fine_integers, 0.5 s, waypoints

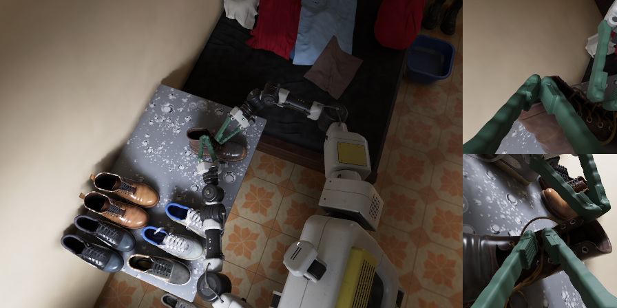R 694 -426 126, 41 87 -29, 55 2 83, 8. L 741 -381 192, 53 -85 4, -58 -40 -71, 0. Camera 352 135 1540, 17 -34 -93, -93 -38 -4
69410,-42607,12587,-11414,-22066,-18476,795,74056,-38083,19192,12846,-16222,21415,0

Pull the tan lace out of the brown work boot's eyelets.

70748,-42302,11666,-11709,-21711,-18659,898,74234,-37980,18106,12977,-16334,21278,43
